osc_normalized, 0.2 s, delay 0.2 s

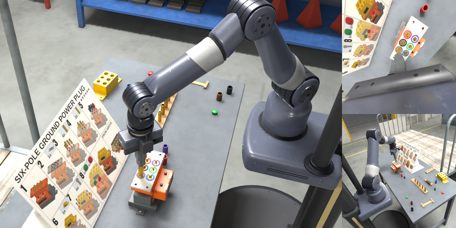R 440 362 998, 0 0 -100, -71 -70 0, 0. Base. Camera 187 1100 1893, 17 -72 -68, -96 -27 4

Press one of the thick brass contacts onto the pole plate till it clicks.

[-0.003, -0.005, -0.048, 0.000, 0.000, 0.000, 1.00, 0.000, 0.000, 0.000]
